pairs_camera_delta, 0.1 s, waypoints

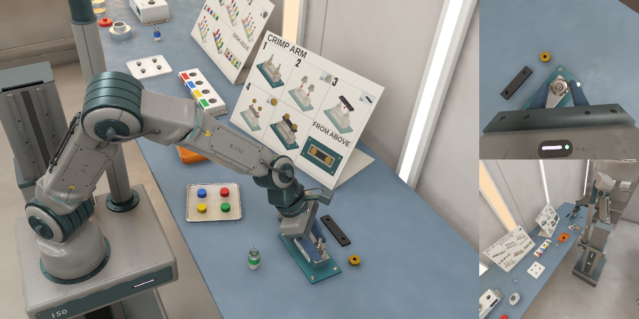R 175 195 1101, 48 76 44, -34 62 -71, 42. Base. Camera 929, 0 -76 -65

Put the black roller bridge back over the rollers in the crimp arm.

position x=+0 y=-11 z=-10 rotation rx=+0.0 ry=-0.1 rz=+0.1 | base forward=+0 left=+0 turn_left=+0.0
